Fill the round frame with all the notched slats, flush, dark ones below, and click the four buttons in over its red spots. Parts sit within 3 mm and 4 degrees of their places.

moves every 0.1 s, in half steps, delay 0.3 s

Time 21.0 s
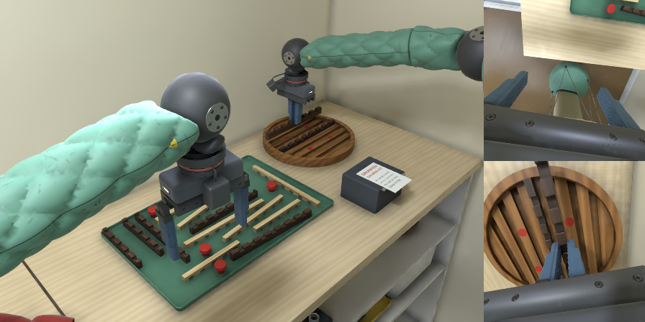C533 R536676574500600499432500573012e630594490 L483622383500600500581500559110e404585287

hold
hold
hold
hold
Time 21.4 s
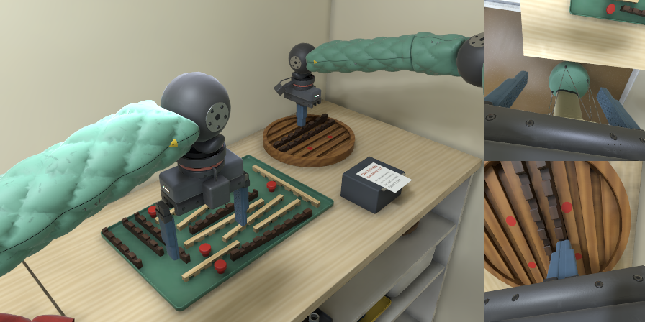C533 R540681578500600500432500573000e631597491 L483622383500600500581500559110e404585287

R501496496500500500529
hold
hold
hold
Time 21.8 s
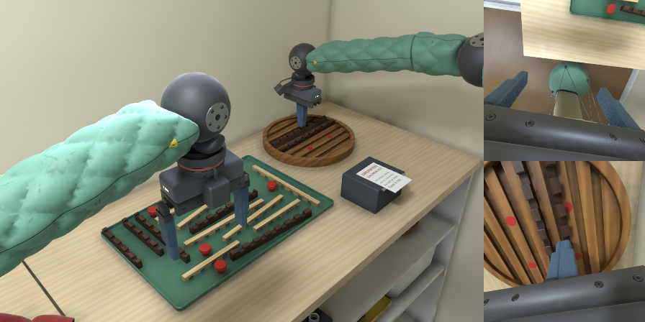C533 R540681578500600500432500573000e631597491 L483622383500600500581500559110e404585287

hold
R500500498
R498504500
R496508497
R496508497
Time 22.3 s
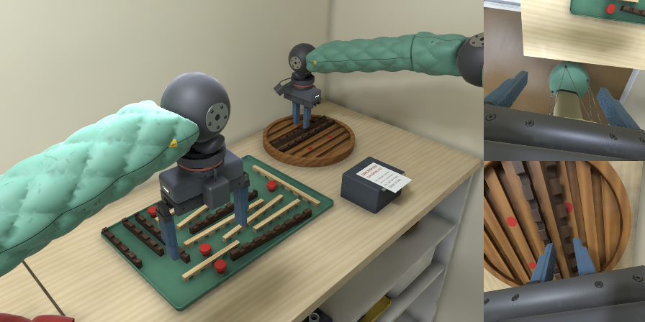C533 R540681577500600500432500573029e630597491 L483622383500600500581500559110e404585287

R500508498
R502508498
R503508496
R501508496
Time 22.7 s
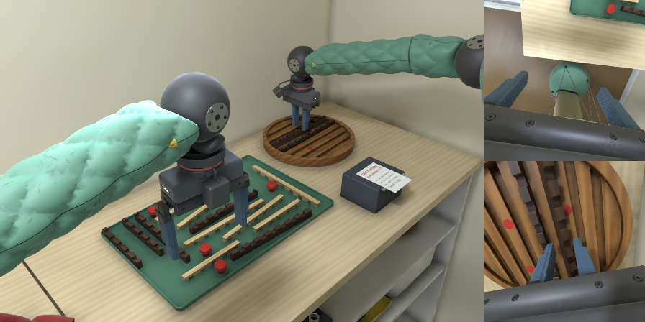C533 R539683578500600500432500573029e630598491 L483622383500600500581500559110e404585287

R500508498
R500506498
R502506498
R502504498
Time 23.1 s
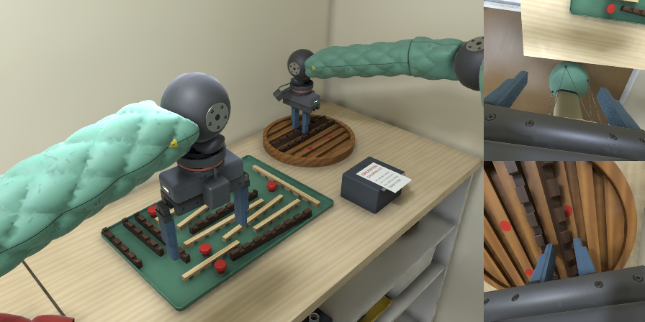C533 R539686578500600500432500573029e629600491 L483622383500600500581500559110e404585287

R502502498
hold
R501496496502500500496
hold
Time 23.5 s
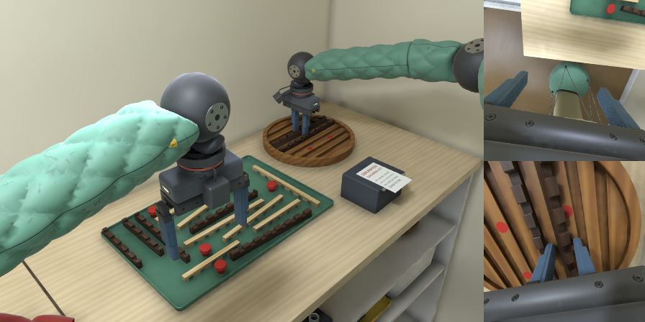C533 R540688578500600500432500573029e629600492 L483622383500600500581500559110e404585287

hold
hold
R503496496500500500496
hold
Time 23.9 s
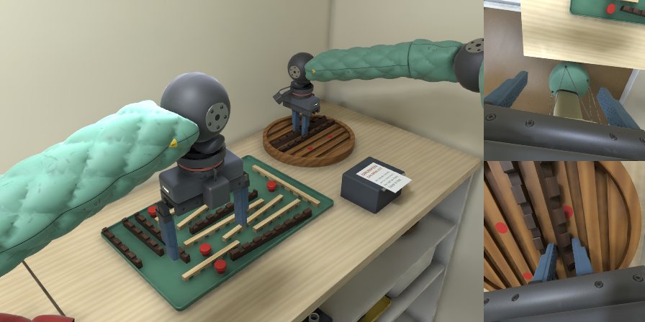C533 R540688578500600501432499573025e630600492 L483622383500600500581500559110e404585287

R503496496
R501496496500500500496
hold
R501496496500500500496
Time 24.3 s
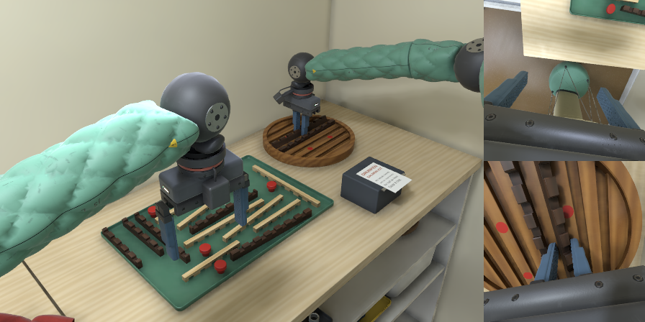C533 R540688577500600500432500573021e630600492 L483622383500600500581500559110e404585287

hold
R502498498500500500487
hold
hold
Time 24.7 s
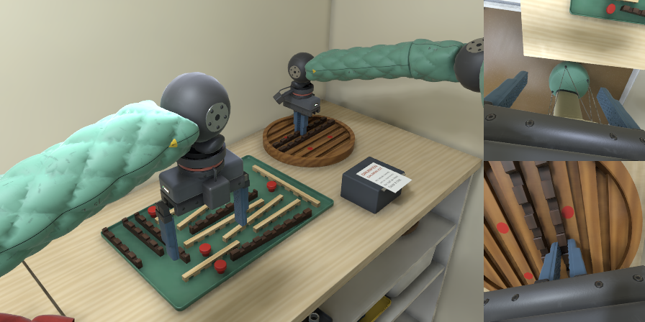C533 R540688577500600500432500573013e630600492 L483622383500600500581500559110e404585287

hold
R501496496
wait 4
R501496496
R499496496
hold
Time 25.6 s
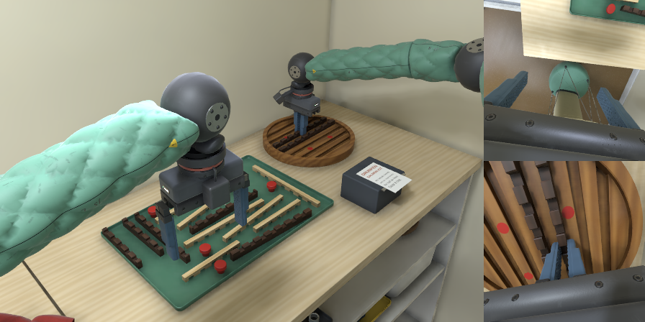C533 R540688577500600500432500573012e630600492 L483622383500600500581500559110e404585287

hold
hold
R501496496500500500510
R501496496500500500508
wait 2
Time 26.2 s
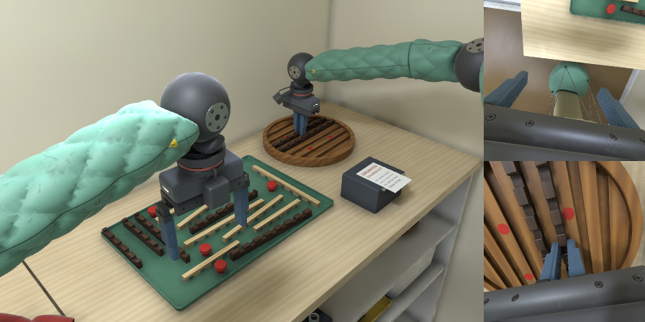C533 R539688577500600500432500573012e630600492 L483622383500600500581500559110e404585287

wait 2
R502490498
R502478498
R498462488
R493450466
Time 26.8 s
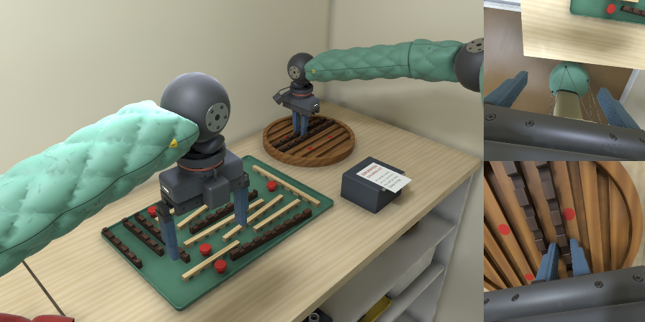C533 R539688577500600500432500573020e630600491 L483622383500600500581500559110e404585287

R486452435500502500504
R479466403e515466494
R472484382500502500500
R470492372500502500500
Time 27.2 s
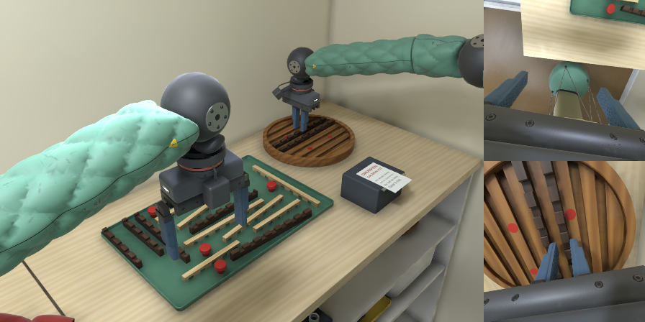C533 R538680573500600500432500573020e634594491 L483622383500600500581500559110e404585287

R472498374498504500500
R470498372498504500500
R470498372e490482496
R471498376500502500500e485480495
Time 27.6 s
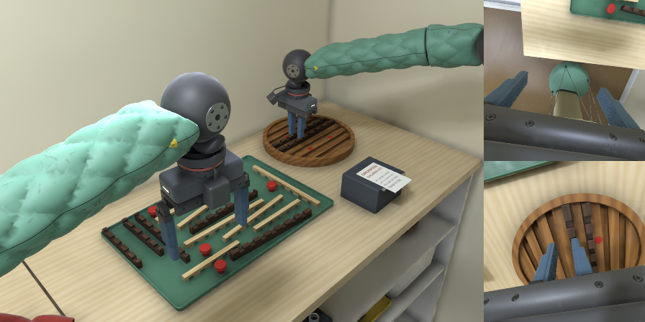C533 R533677553500600501433499574024e640588489 L483622383500600500581500559110e404585287

R470498372500504500500e478482496
R470498374498504500500e474488498
R470496374e470486497
R470498374498502500500e462488498
